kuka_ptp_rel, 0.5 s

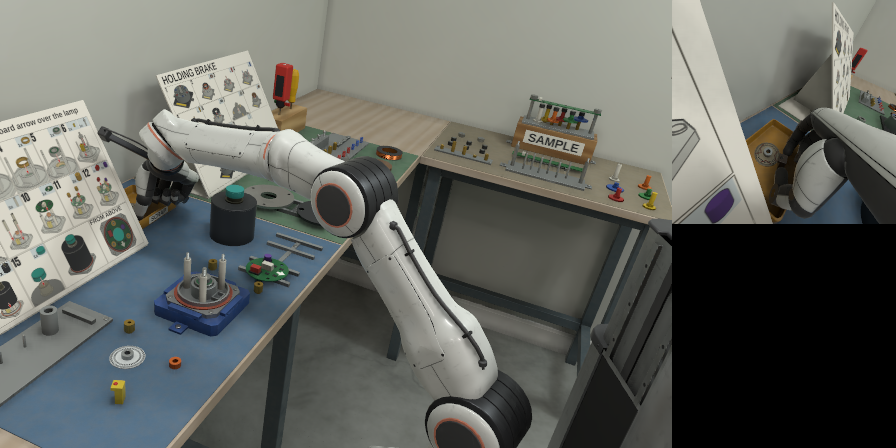R joints 39 41 61 -46 54 63, 670 -572 861, 30 -6 -95, -8 -100 3, 12, tips 25 43 154, 25 90 157, 9 62 105, -14 57 94, -30 55 85. Torso joints 315. Base. Camera 355 604 1489, -8 -89 -45, -99 2 14

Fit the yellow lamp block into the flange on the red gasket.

PTP_REL {A1 0.02, A2 -0.19, A3 0.12, A4 0.02, A5 0.07, A6 -0.10}
GRIP(11.7)
